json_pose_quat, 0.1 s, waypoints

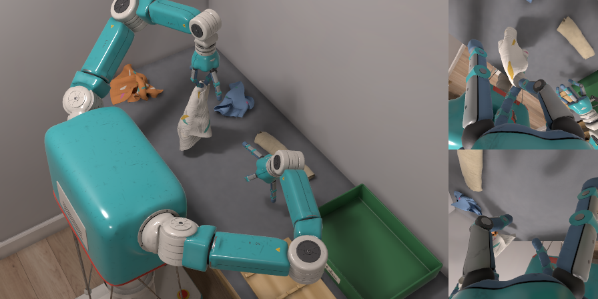R 430 -115 130, 0 58 -81, -100 -1 0, 50, tips 0 -32 123, 96 0 108, 0 32 123, -95 0 110. L 403 138 318, 0 0 -100, 100 -1 0, 0, tips 0 -1 121, 81 0 120, 0 -14 122, -75 0 122. Base. Camera -270 -937 1484, 37 53 -76, 83 -55 2
{"right": {"position": [0.430, -0.115, 0.130], "rotation": [0.216, -0.678, 0.669, 0.215], "gripper": 0.050, "thumb": [0.000, -0.032, 0.123], "index": [0.096, 0.000, 0.108], "middle": [0.000, 0.032, 0.123], "ring": [-0.095, 0.000, 0.110]}, "left": {"position": [0.403, 0.138, 0.318], "rotation": [0.000, -0.710, -0.704, 0.002], "gripper": 0.000, "thumb": [0.000, -0.001, 0.121], "index": [0.081, 0.000, 0.120], "middle": [0.000, -0.014, 0.122], "ring": [-0.075, 0.000, 0.122]}, "base": [0.000, 0.000, 0.000]}

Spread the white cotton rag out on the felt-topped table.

{"right": {"position": [0.432, -0.114, 0.128], "rotation": [0.233, -0.672, 0.663, 0.235], "ring": [-0.097, 0.000, 0.108]}, "left": {"position": [0.406, 0.116, 0.337], "rotation": [-0.002, -0.710, -0.704, 0.000], "thumb": [0.000, -0.014, 0.111], "index": [0.085, 0.000, 0.117], "middle": [0.000, 0.008, 0.109], "ring": [-0.076, 0.000, 0.122]}, "base": [0.000, 0.000, -0.001]}
